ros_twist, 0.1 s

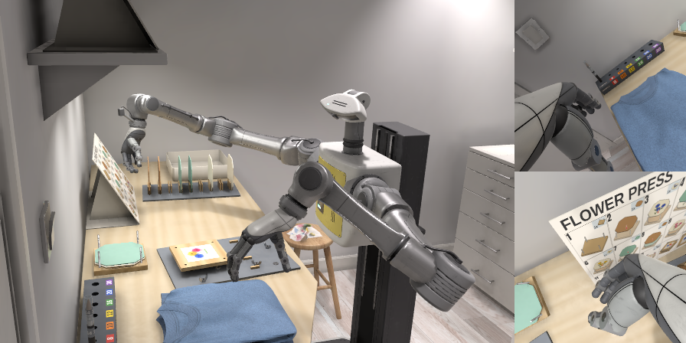R 722 -381 227, -20 70 -68, 48 -54 -69, 22, tips 15 31 134, 26 69 136, 6 69 136, -11 43 71. L 490 464 230, 0 0 -100, -100 0 0, 104, tips 9 10 133, 25 -112 135, 7 -113 135, -11 -113 131. Base. Camera 777 1434 772, -26 -92 -30, -96 26 2

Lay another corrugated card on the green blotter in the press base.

right_twist: {linear: {x: -0.089, y: -0.188, z: 0.063}, angular: {x: -0.32, y: -0.30, z: 0.50}}
right_gripper: {position: 0.022}
right_thumb: {thumb_x: 0.000, thumb_y: 0.000, thumb_z: 0.000}
right_index: {index_x: 0.000, index_y: 0.000, index_z: 0.000}
right_middle: {middle_x: 0.000, middle_y: 0.000, middle_z: 0.000}
right_ring: {ring_x: 0.000, ring_y: 0.000, ring_z: 0.000}
left_twist: {linear: {x: 0.000, y: 0.000, z: 0.000}, angular: {x: 0.00, y: 0.00, z: 0.00}}
left_gripper: {position: 0.104}
left_thumb: {thumb_x: 0.000, thumb_y: 0.000, thumb_z: 0.000}
left_index: {index_x: 0.000, index_y: 0.000, index_z: 0.000}
left_middle: {middle_x: 0.000, middle_y: 0.000, middle_z: 0.000}
left_ring: {ring_x: 0.000, ring_y: 0.000, ring_z: 0.000}
cmd_vel: {linear: {x: 0.000, y: 0.000}, angular: {z: 0.00}}
